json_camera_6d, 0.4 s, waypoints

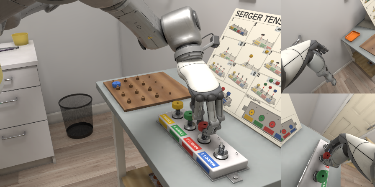R 147 70 643, 4 91 41, 26 39 -88, 26, tips 15 29 135, 26 71 136, 7 72 135, -11 47 60. L -91 -388 1198, 4 91 41, -97 13 -20, 104, tips 9 10 133, 25 -112 135, 6 -113 135, -11 -113 131. Base. Camera 1222, -4 -91 -41
{"right": {"position": [0.147, 0.070, 0.643], "rotation": [0.964, -0.142, 0.225, 0.263, 0.388, -0.883], "gripper": 0.026, "thumb": [0.015, 0.029, 0.135], "index": [0.026, 0.071, 0.136], "middle": [0.007, 0.072, 0.135], "ring": [-0.011, 0.047, 0.060]}, "left": {"position": [-0.091, -0.388, 1.198], "rotation": [0.237, 0.388, -0.891, -0.971, 0.129, -0.202], "gripper": 0.104, "thumb": [0.009, 0.010, 0.133], "index": [0.025, -0.112, 0.135], "middle": [0.006, -0.113, 0.135], "ring": [-0.011, -0.113, 0.131]}, "base": [0.000, 0.000, 0.000]}

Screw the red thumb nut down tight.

{"right": {"position": [0.145, 0.070, 0.643], "rotation": [0.367, -0.398, 0.841, 0.929, 0.118, -0.350], "gripper": 0.031, "thumb": [0.015, 0.027, 0.135], "index": [0.026, 0.074, 0.135], "middle": [0.007, 0.074, 0.135], "ring": [-0.011, 0.043, 0.068]}, "left": {"position": [-0.091, -0.388, 1.197], "rotation": [0.237, 0.390, -0.890, -0.971, 0.130, -0.201], "gripper": 0.104, "thumb": [0.009, 0.010, 0.133], "index": [0.025, -0.112, 0.135], "middle": [0.006, -0.113, 0.135], "ring": [-0.011, -0.113, 0.131]}, "base": [0.000, 0.000, 0.001]}
